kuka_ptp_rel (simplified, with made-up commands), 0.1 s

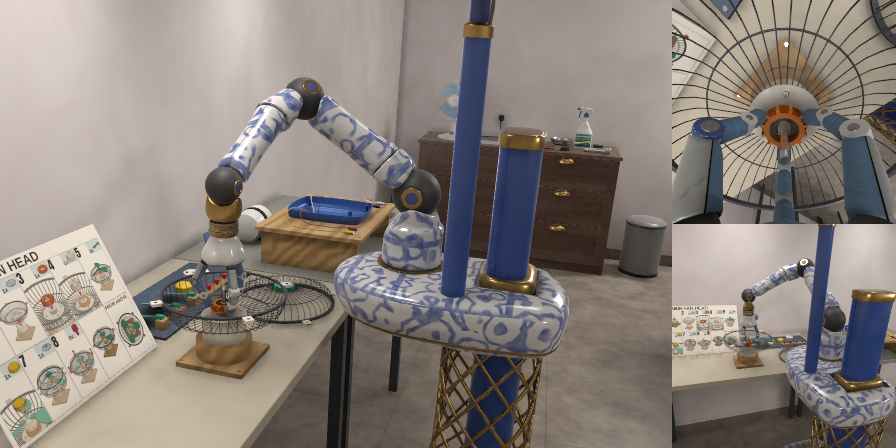R joints 1 51 61 105 -53 58 -114, 396 310 121, 0 0 -100, -95 -30 0, 48, tips 0 -31 146, 27 16 146, -28 16 146. Torso joints 574. Base. Camera -200 1497 682, 28 -92 -28, -95 -30 4

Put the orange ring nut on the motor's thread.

PTP_REL {A1 -0.99, A2 -1.16, A3 -1.78, A4 -0.03, A5 1.61, A6 -1.16, A7 7.95}
GRIP(32.7)
